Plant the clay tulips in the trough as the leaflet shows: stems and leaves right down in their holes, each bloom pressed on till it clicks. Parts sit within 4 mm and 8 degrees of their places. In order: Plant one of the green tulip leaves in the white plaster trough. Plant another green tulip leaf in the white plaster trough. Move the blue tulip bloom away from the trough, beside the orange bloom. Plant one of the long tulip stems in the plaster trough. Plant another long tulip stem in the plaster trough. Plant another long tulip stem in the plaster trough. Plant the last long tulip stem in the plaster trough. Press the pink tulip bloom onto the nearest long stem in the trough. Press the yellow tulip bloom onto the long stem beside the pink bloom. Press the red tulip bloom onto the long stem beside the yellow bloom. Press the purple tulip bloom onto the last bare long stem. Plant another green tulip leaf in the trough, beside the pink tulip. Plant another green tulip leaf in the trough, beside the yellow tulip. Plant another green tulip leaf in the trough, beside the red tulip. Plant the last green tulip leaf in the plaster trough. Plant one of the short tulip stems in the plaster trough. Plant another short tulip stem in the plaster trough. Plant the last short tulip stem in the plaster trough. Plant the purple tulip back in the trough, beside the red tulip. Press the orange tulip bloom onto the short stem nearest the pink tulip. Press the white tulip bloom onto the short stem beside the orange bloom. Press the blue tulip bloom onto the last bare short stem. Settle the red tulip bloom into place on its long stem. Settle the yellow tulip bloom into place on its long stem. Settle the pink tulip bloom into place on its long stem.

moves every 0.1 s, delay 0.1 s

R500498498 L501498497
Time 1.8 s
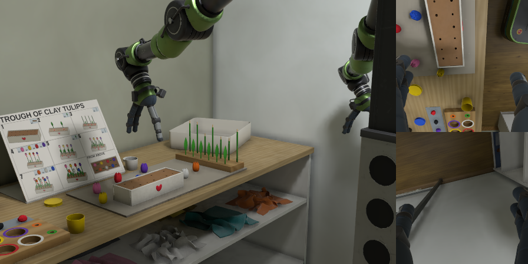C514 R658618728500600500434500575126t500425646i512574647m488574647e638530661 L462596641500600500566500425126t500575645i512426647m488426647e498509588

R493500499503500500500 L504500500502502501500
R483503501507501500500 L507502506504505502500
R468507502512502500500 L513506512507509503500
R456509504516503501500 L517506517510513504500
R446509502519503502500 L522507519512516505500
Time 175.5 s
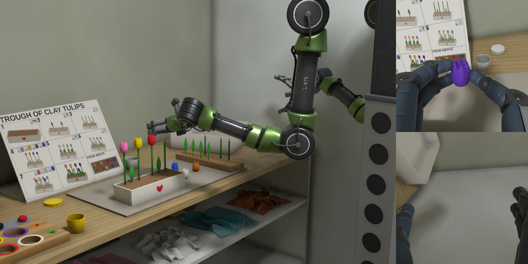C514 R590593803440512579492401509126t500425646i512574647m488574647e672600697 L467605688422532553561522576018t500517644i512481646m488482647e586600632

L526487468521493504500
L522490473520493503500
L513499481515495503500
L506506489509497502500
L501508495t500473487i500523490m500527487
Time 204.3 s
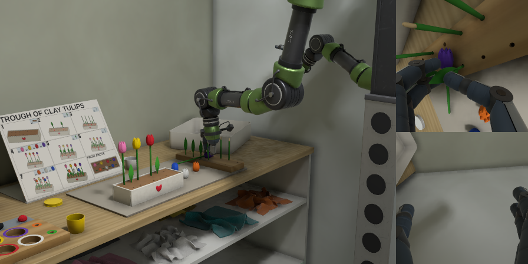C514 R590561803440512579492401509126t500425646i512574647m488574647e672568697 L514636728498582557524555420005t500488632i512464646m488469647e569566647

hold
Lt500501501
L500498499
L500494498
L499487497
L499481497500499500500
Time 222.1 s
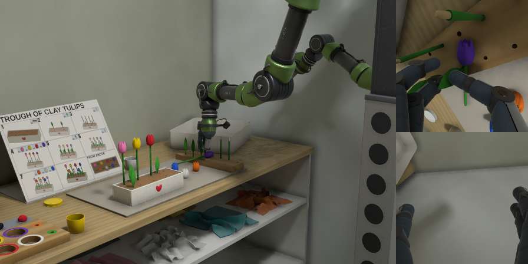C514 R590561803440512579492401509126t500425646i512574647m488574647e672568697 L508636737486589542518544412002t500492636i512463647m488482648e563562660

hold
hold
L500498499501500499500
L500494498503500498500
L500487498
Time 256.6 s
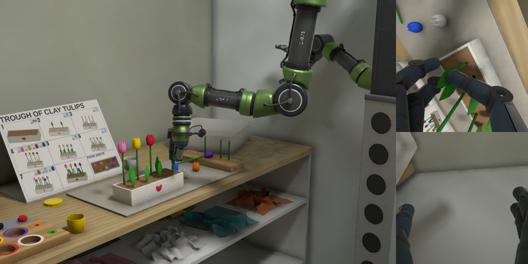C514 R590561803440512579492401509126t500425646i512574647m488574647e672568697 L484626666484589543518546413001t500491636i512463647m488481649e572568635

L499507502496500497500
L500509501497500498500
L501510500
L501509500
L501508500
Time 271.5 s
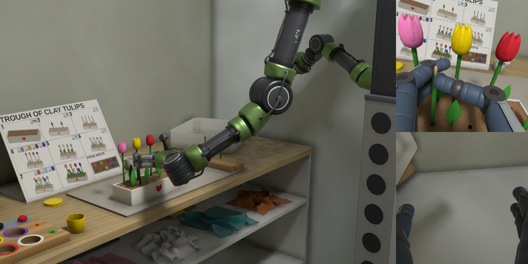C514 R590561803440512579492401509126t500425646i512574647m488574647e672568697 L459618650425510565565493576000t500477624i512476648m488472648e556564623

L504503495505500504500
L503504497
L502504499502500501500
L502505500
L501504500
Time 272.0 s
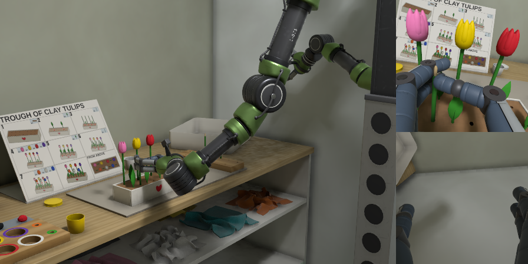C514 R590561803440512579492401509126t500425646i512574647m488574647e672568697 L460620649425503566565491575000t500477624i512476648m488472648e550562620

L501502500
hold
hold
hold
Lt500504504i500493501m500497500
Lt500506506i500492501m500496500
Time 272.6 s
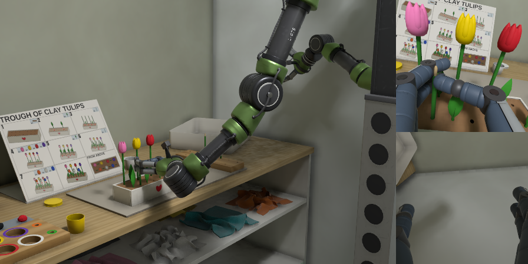C514 R590561803440512579492401509126t500425646i512574647m488574647e672568697 L460621649425503566565491575000t500477624i512476648m488472648e549561620

Lt500507507i500492501m500495500
Lt500506506i500493501
Lt500502501i500495499m500500499
hold
Lt500500499i500497499m500502499
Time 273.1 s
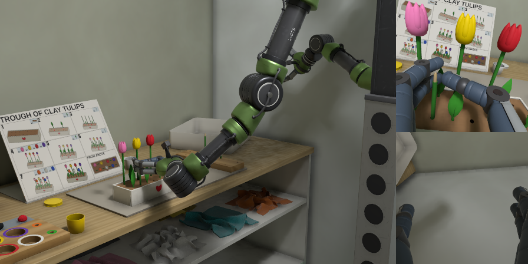C514 R590561803440512579492401509126t500425646i512574647m488574647e672568697 L460621649425503566565491575001t500484631i512466649m488468648e549561620

Lt500501500i500496499
Li500496499
Lt500501500i500496499
Lt500501500i500496499
hold
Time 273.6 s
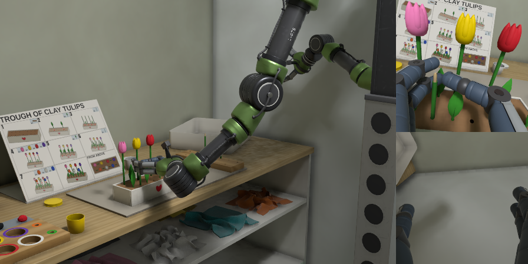C514 R590561803440512579492401509126t500425646i512574647m488574647e672568697 L460621649425503566565491575003t500485631i512462647m488469647e549561620

hold
hold
L501489499
L502478500
L505470501
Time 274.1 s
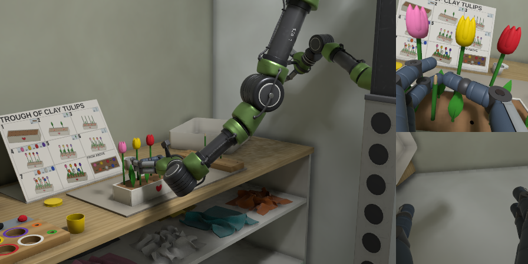C514 R590561803440512579492401509126t500425646i512574647m488574647e672568697 L460620649425503566565491575005t500486631i512459647m488469647e550561620

L511469504500501501500
L526480509499504501500
L541493515499506501500
L552503522499508500500
L555507527499508500500
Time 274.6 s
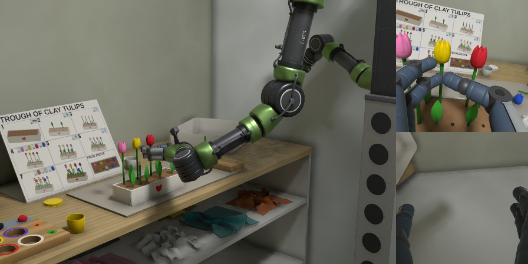C514 R590561803440512579492401509126t500425646i512574647m488574647e672568697 L472612653429504570570492571005t500486631i512459647m488469647e569567627

L554507533498509501500
L552508537498510501500
L548508542498511501500
L544509546498511501500
L542509548498510501500
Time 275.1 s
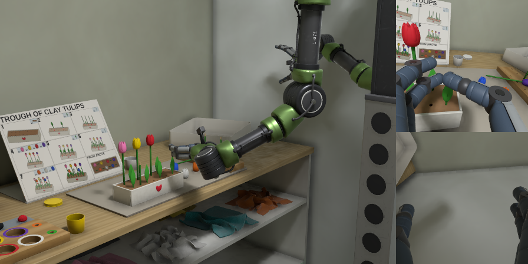C514 R590561803440512579492401509126t500425646i512574647m488574647e672568697 L492615668438506578578495562005t500486631i512459647m488469647e583568632

L541510548498510500500
L541509548498510500500
L541509548498510500500
L541509549498510500500
L540509549498510500500
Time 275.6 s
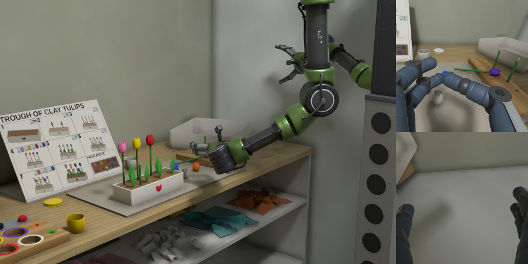C514 R590561803440512579492401509126t500425646i512574647m488574647e672568697 L510619690450509586586497550005t500486631i512459647m488469647e593568633

L538509550498511501500
L534509552498511501500
L530509555498510500500
L525509558498509500500
L520508559498509500500
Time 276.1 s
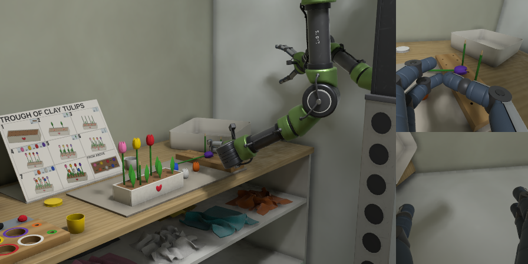C514 R590561803440512579492401509126t500425646i512574647m488574647e672568697 L526624716465511593593499536005t500486631i512459647m488469647e593568628

L515507557499509500500
L511505548499507500500
L507504536499506500500
L504502521
hold
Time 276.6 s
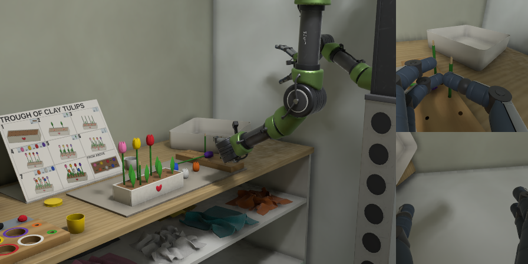C514 R590561803440512579492401509126t500425646i512574647m488574647e672568697 L531627735474513596596500526005t500486631i512459647m488469647e582568633

hold
hold
hold
hold
hold
hold
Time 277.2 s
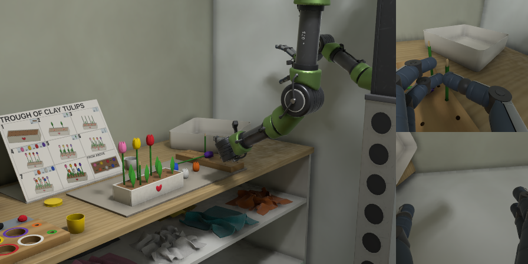C514 R590561803440512579492401509126t500425646i512574647m488574647e672568697 L531627736475513596597500526005t500486631i512459647m488469647e582568633

L500500499
hold
hold
L500499499
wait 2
Lt500493493i500497500m500493500
hold
Lt500494493m500493500
Lm500493500
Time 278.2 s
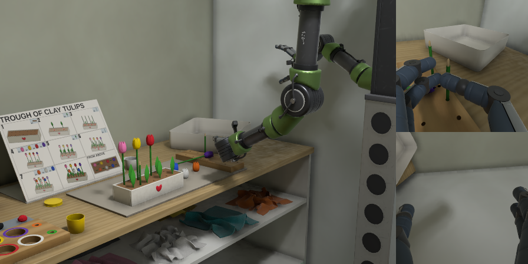C514 R590561803440512579492401509126t500425646i512574647m488574647e672568697 L531627736475513596597500526003t500480625i512457647m488464647e581568633

Lm500494500
Lt500499499m500494499
hold
hold
Lm500499500
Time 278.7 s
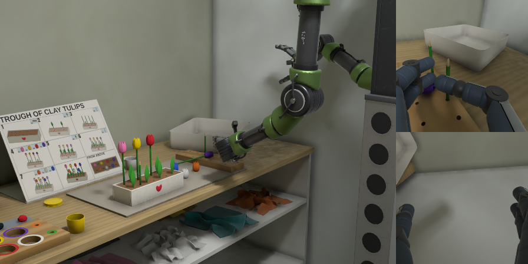C514 R590561803440512579492401509126t500425646i512574647m488574647e672568697 L531627736475513596597500526005t500478623i512456647m488456646e581568633

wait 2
L502501509
L504503519500500501500
L504505525
L504504523
L502503515
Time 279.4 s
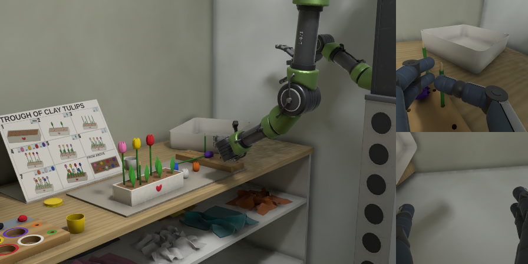C514 R590561803440512579492401509126t500425646i512574647m488574647e672568697 L532628742474513596597500526005t500478623i512456647m488456646e578568637

L500501506
hold
hold
hold
hold
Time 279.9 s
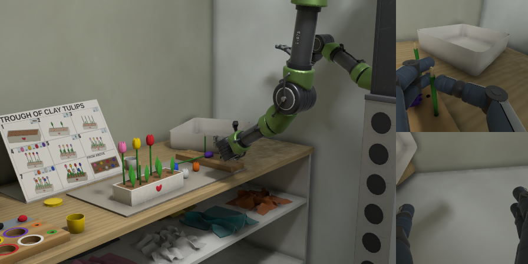C514 R590561803440512579492401509126t500425646i512574647m488574647e672568697 L532629745474513596597500526005t500478623i512456647m488456646e576568639

Li500508500m500507500
Li500505501m500506501
Li500505501
Li500505501m500504501
Li500506500m500505500
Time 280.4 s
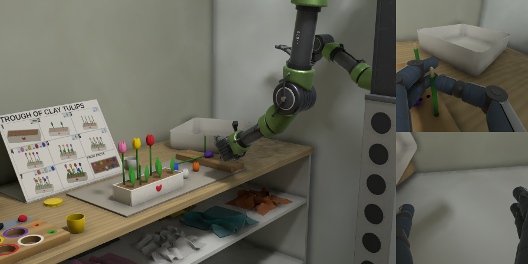C514 R590561803440512579492401509126t500425646i512574647m488574647e672568697 L532629745475513596597500526000t500478623i512462648m488461647e576568639

Li500506500m500506500
Li500506500m500506500
Li500505500m500505500
Li500505500m500505500
Li500505500m500505500
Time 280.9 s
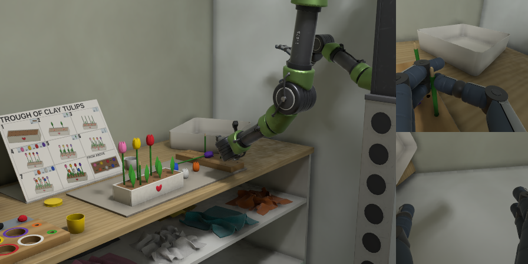C514 R590561803440512579492401509126t500425646i512574647m488574647e672568697 L532629745474513596597500526000t500478623i512469648m488468647e576568639

Li500505500m500505500
Li500505500m500505500
Li500505500m500504501
Lt500500501i500505500m500504501
L500497499i500506500m500504501
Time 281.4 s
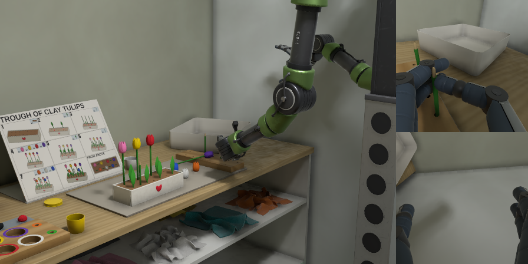C514 R590561803440512579492401509126t500425646i512574647m488574647e672568697 L532629745474513596597500526000t500479623i512475648m488473648e576568639

L500495499t500499500m500505500
L500489499
L501481499t500498497m500505499
L500471498501499500500
L499463495501497500500
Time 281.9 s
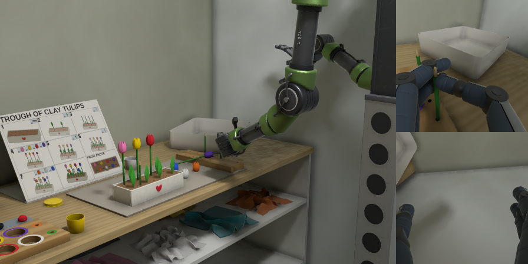C514 R590561803440512579492401509126t500425646i512574647m488574647e672568697 L532623745474513596597500526000t500479623i512477648m488474649e580568635

L493463484501495500500
L483471468501493499500
L475481454502492499500
L471487447502492500500
L469489444502492500500
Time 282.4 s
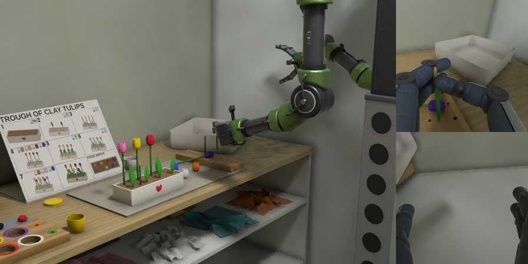C514 R590561803440512579492401509126t500425646i512574647m488574647e672568697 L524612731465512593594499535000t500479623i512477648m488474649e590568627

L469490444502492500500
L469490444502491500500
L470491444502491500500
L469491444502491499500
L469491444501492499500
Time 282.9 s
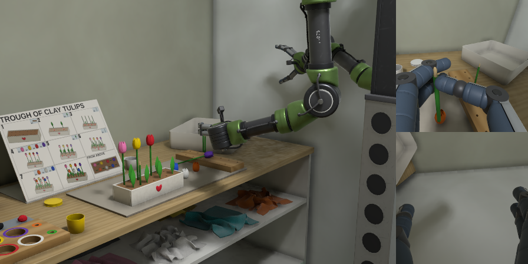C514 R590561803440512579492401509126t500425646i512574647m488574647e672568697 L510607707454510588589497546000t500479623i512477648m488474649e596567629

L468491443501492499500
L468490443501492500500
L468490444501492500500
L468490444501491500500
L469491444502491500500
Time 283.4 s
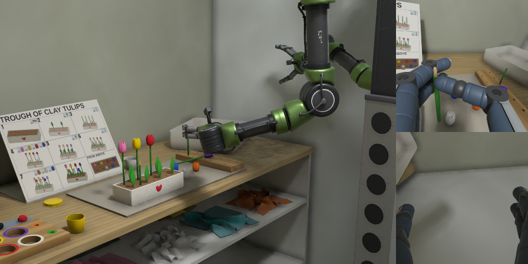C514 R590561803440512579492401509126t500425646i512574647m488574647e672568697 L497604685446510583584496555000t500479623i512477648m488474649e593568633

L469491443502492500500
L468491444502491499500
L467491445501490499500
L464499457501490499500
L461512478501491500500
